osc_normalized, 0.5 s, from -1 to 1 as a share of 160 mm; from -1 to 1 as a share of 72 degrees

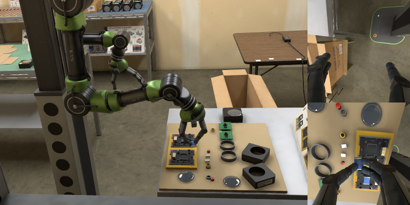R 459 -236 1014, 1 1 -100, -98 -18 -1, 6, tips 0 -10 145, 12 13 146, -12 13 147. L 136 220 1031, 34 0 -94, -94 0 -34, 126, tips 0 75 145, 12 -74 147, -12 -74 147. Base. Camera 489 -1396 1762, -13 88 -45, 99 11 -6

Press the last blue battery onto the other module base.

[-0.130, -0.102, -0.054, 0.005, -0.002, -0.072, 1.00, 0.000, 0.000, 0.000, 0.000, 0.000, 0.000, 0.000, 0.000, 0.000, -0.003, 0.000, 0.000, 0.000, 0.000, 0.000, -1.00, 0.000, 0.000, 0.000, 0.000, 0.000, 0.000, 0.000, 0.000, 0.000, 0.000, 0.000, 0.000]
